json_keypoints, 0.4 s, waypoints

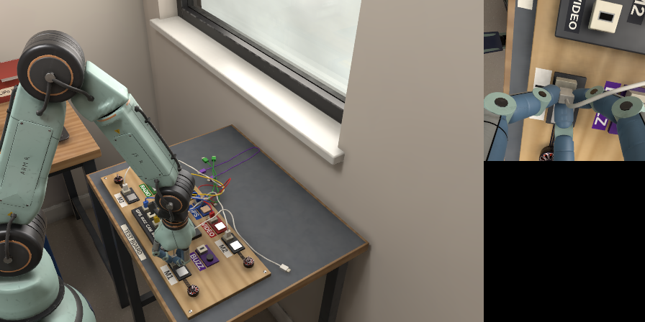R 235 -169 46, 3 15 -99, 76 -64 -8, 5, tips 0 -12 146, 8 11 145, -5 2 142. Base. Camera -279 -744 934, 64 46 -61, 58 -81 0
{"arm": {"points": [231.5, -186.8, 164.3, 225.2, -161.1, 46.6, 243.9, -176.9, 44.8], "thumb": [0.0, -12.1, 145.7], "index": [8.2, 10.6, 145.3], "middle": [-4.9, 2.2, 141.6]}, "base": [0.0, 0.0, 0.000]}

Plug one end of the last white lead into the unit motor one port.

{"arm": {"points": [227.8, -185.5, 159.5, 226.2, -162.9, 41.2, 241.6, -175.7, 40.3], "thumb": [0.0, 0.3, 139.2], "index": [-5.3, -3.4, 135.4], "middle": [2.6, -1.5, 136.8]}, "base": [0.6, 0.0, 0.000]}
